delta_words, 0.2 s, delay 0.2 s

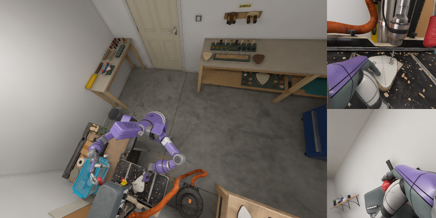R -654 874 -117, 92 16 -37, -22 -57 -79, 96, tips 15 -13 123, 21 105 125, 4 107 125, -13 108 121. L -511 1329 -176, -58 81 11, 13 -5 99, 56, tips 15 2 124, 15 -95 125, 6 -43 74, -10 -40 66. Base. Camera 1553, -20 90 38, 98 21 0

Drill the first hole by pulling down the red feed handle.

R right 12 down 55 away 39 tipnear 12 ccw 1 tipleft 7t500500500i499501500m500499499r500499500 L down 2 away 1 tipaway 0 open 1t500501500i499500500m500500500r500499500 B500500500
